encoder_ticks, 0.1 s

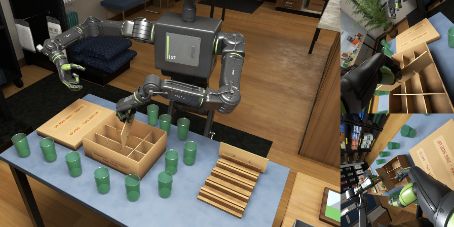R joints 122 105 -122 96 -38 74 -123, 373 -393 294, 2 100 1, 57 -1 -82, 64, tips 15 7 125, 24 86 125, 6 86 125, -10 40 66, -22 39 59. L joints 73 10 -72 89 77 -64 -9, 462 -127 200, 0 -3 -100, -14 99 -3, 0, tips 15 -41 125, 23 -55 125, 6 -53 125, -10 -42 56, -22 -42 51. Torso joints 466. Base. Camera 1361 344 981, -77 -24 -60, -32 95 3
3434,3247,661,3145,1610,2890,650,64,15,7,125,24,86,125,6,86,125,-10,40,66,-22,39,59,2875,2167,1224,3059,2930,1315,1942,0,15,-41,125,23,-55,125,6,-53,125,-10,-42,56,-22,-42,51,466,0,0,2048

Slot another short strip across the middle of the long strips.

3434,3248,662,3149,1609,2890,653,64,15,7,125,24,86,125,6,87,125,-10,40,66,-21,39,59,2878,2130,1224,3013,2946,1313,1902,0,17,-56,119,23,-49,123,6,-46,122,-10,-42,57,-21,-41,51,465,0,0,2048
